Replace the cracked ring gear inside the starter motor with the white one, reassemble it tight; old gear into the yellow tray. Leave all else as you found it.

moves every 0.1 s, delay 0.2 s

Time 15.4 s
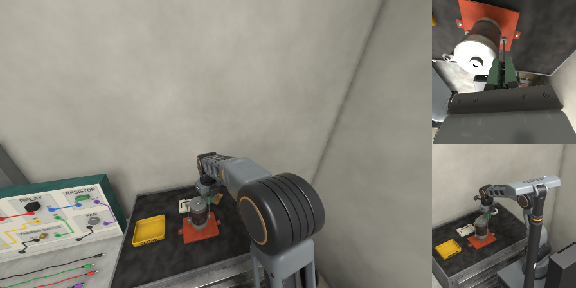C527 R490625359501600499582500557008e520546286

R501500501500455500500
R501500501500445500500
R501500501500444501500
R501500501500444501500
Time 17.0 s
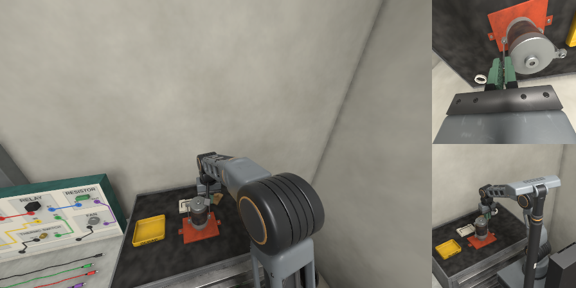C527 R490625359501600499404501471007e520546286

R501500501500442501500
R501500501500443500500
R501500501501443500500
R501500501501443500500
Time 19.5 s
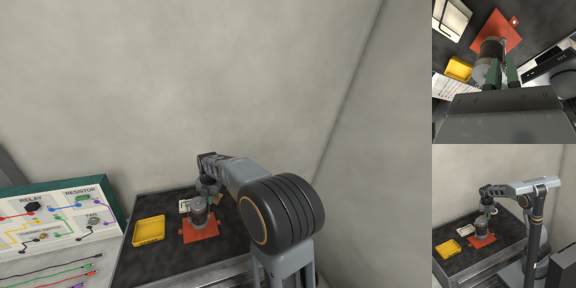C527 R490625359501600500589499455013e520546286

R500500500500556499500
R500500500500556500500
R500500500500556500500
R501500500500557500500
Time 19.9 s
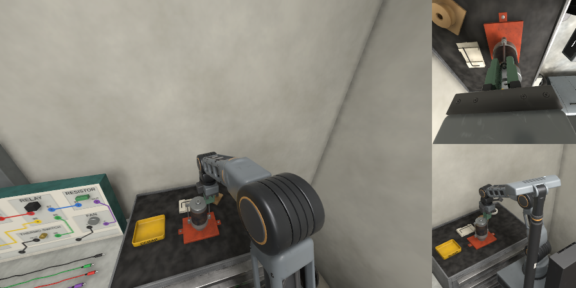C527 R490625359501600500527499404013e520546286

R500500500500557500500
R500500500500556500500
R500500500500556499500
R500500500499556499500
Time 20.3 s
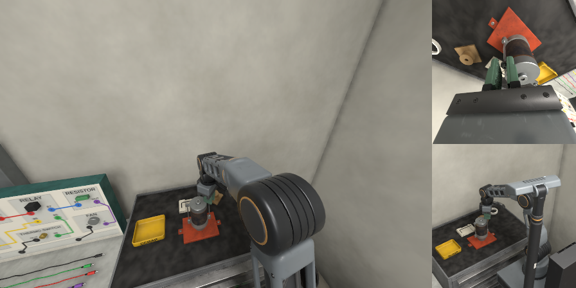C527 R490625359501600500446500416013e520546286

R500500500500556500500
R500500500500555500500
R500500500500556500500
R500500501500556500500
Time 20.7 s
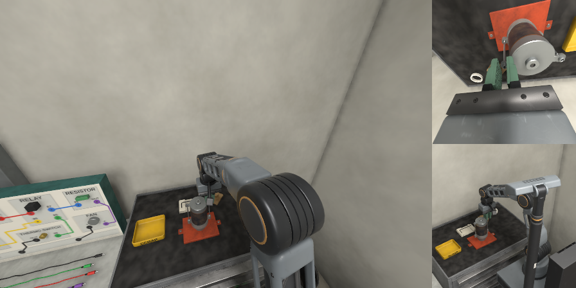C527 R490625359501600500402501483013e520546286

R500500500500555500500
R500500500500556500500
R500500500500556499500
R500500500500556499500
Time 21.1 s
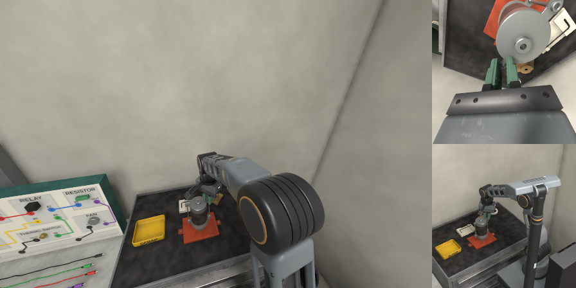C527 R490625359501600499421501561013e520546286

R500500500500556500500
R500500500500556500500
R501500500500557500500
R500500500500556499500
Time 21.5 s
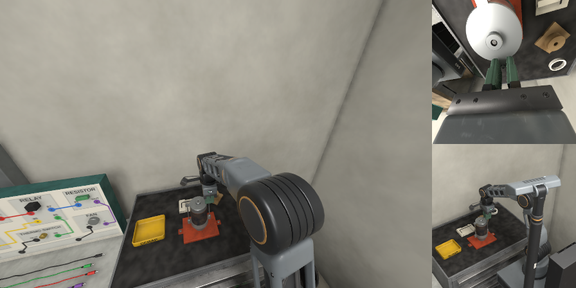C527 R490625359501600499492501600013e520546286

R500500500500556499500
R500500500500553500487
R500500500500535500500
R500500500500514500500
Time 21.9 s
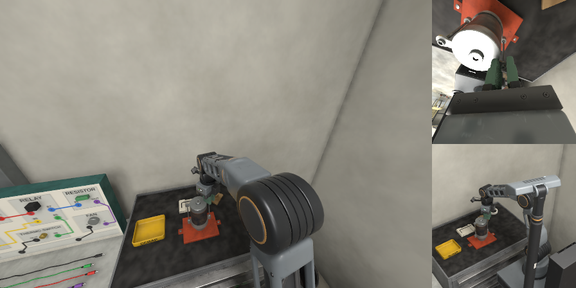C527 R490625359501600499568500573013e520546286

R500500500500502500500
R500500500500494500500
R501500501500475500500
R501500501500456500500
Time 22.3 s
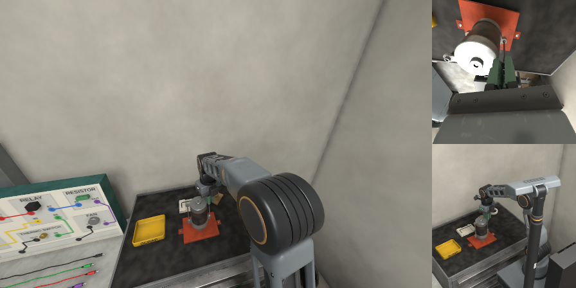C527 R490625359501600499581500558007e520546286

R502500501500446500500
R502500501500443500500
R502500501500442501500
R502500501500443501500
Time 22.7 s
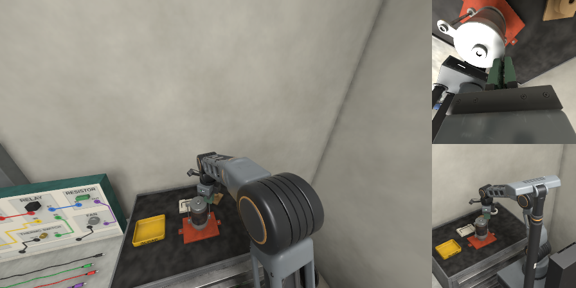C527 R490625359501600499531500595007e520546286

R502500501500443500500
R502500501501443500500
R502500501501443500500
R502500501500443500500
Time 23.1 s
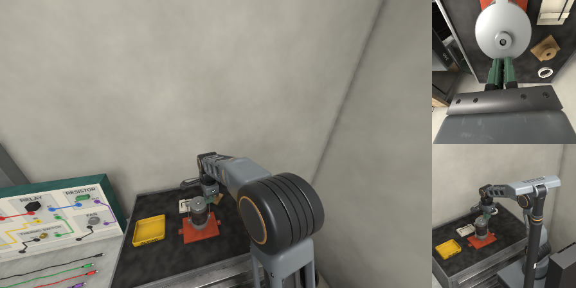C527 R490625359501600499451501587007e520546286

R502500501500443500500
R502500501500444500500
R501500501500443500500
R501500501500443500500
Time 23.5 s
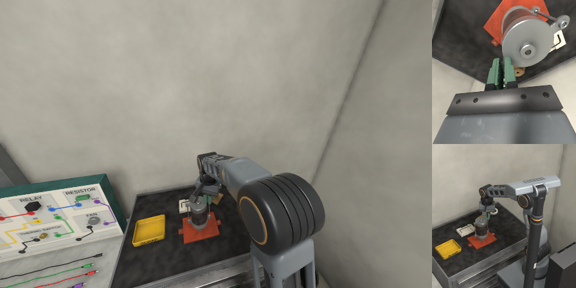C527 R490625359500600499402501522007e520546286

R501500501500443500500
R501500501501443500500
R501500501501443501500
R501500501500444500500
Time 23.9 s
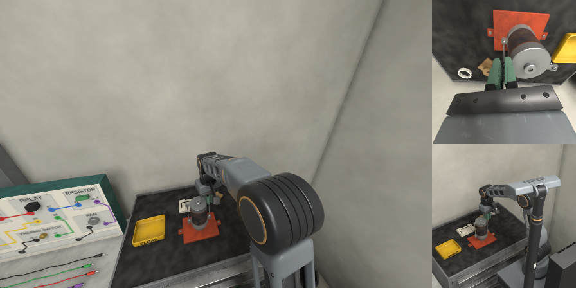C527 R490625359501600499418500443007e520546286

R501500501500443500500
R501500501500443500500
R501500501500443500500
R501500501500443500500
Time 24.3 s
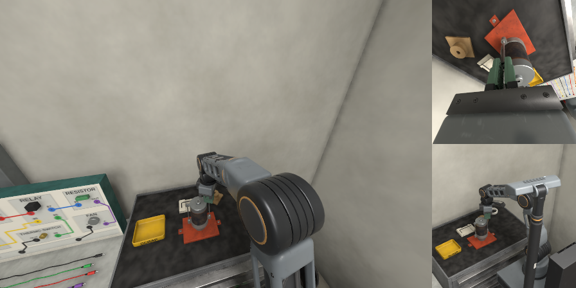C527 R490625359501600499487499401007e520546286

R501500501500443501500
R501500501500444501500
R501500501500443500500
R501500501501443500500
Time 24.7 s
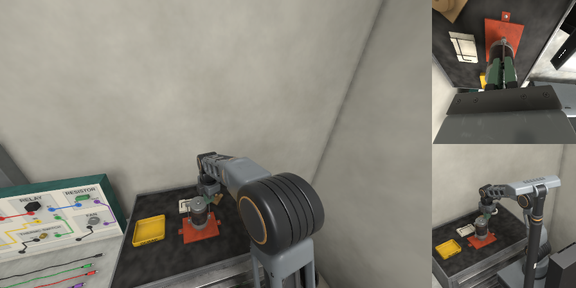C527 R490625359501600499564499423007e520546286

R501500501501443501500
R501500501500446501510
R501500501500464500506
R501500501500485500500
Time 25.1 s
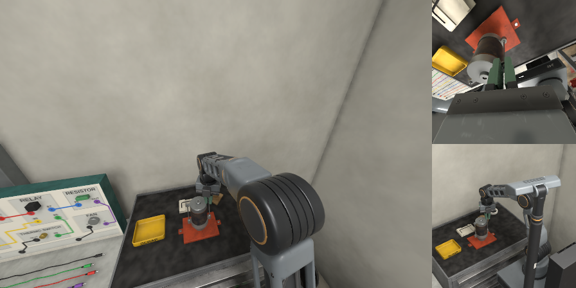C527 R490625359500600499600500495007e520546286

hold
hold
hold
hold
